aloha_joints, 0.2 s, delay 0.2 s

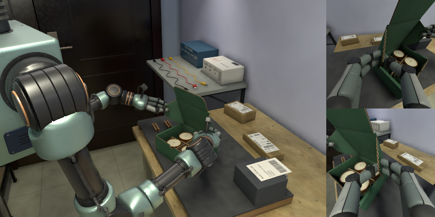R joints 3 4 98 55 -45 37, 618 -130 216, 78 55 -31, 58 -81 1, 0, tips 0 -9 145, 12 7 146, -12 9 147. L joints 6 6 94 61 -49 32, 620 124 217, 72 -63 -31, -66 -75 0, 0, tips 0 9 145, 12 -6 146, -12 -9 147. Torso joints 920. Base. Camera -39 -684 772, 55 69 -47, 77 -64 -3
[0.109, 0.099, 1.644, 1.064, -0.858, 0.556, 0.00, 0.000, 0.009, 0.145, 0.012, -0.006, 0.146, -0.012, -0.009, 0.147, 0.056, 0.071, 1.705, 0.953, -0.782, 0.640, 0.00, 0.000, -0.009, 0.145, 0.012, 0.007, 0.146, -0.012, 0.009, 0.147, 0.920, 0.000, 0.000, 0.000]

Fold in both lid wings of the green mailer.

[0.098, 0.092, 1.659, 1.046, -0.854, 0.569, 0.00, 0.000, -0.001, 0.140, 0.012, -0.002, 0.144, -0.012, 0.002, 0.142, 0.051, 0.068, 1.716, 0.946, -0.785, 0.646, 0.00, 0.000, 0.000, 0.141, 0.012, 0.001, 0.144, -0.012, 0.000, 0.144, 0.920, 0.000, 0.000, 0.000]
